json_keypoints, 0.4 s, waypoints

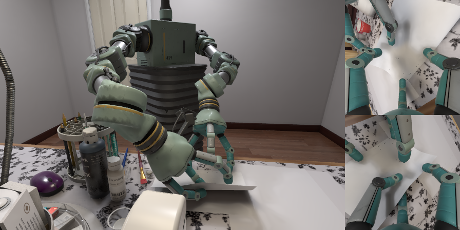R 656 -360 34, 26 58 -78, 93 -36 4, 33, tips 0 -9 147, 49 28 147, -8 5 147. L 610 -290 35, 52 -52 -68, -85 -37 -37, 100, tips 0 58 147, 50 -29 147, -51 -29 146. Camera 878 -599 302, -76 56 -32, 60 80 -2
{"right": {"points": [625.4, -429.5, 127.1, 631.2, -350.7, 33.0, 681.0, -370.0, 35.0], "thumb": [0.0, -8.6, 146.8], "index": [48.6, 27.9, 146.5], "middle": [-8.0, 5.0, 147.0]}, "left": {"points": [547.9, -228.2, 117.0, 558.7, -312.7, 13.3, 661.3, -268.1, 57.2], "thumb": [0.0, 58.3, 146.6], "index": [49.8, -28.9, 147.0], "middle": [-50.6, -29.1, 146.4]}}

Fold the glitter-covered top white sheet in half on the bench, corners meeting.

{"right": {"points": [625.5, -429.6, 127.0, 631.9, -351.0, 32.9, 680.4, -369.8, 34.9], "thumb": [0.0, -8.9, 146.4], "index": [48.5, 27.7, 145.9], "middle": [-7.6, 4.8, 146.8]}, "left": {"points": [547.6, -228.8, 116.0, 557.8, -313.4, 11.8, 661.8, -268.3, 56.7], "thumb": [0.0, 60.8, 146.5], "index": [50.1, -29.1, 147.0], "middle": [-50.7, -29.2, 146.0]}}
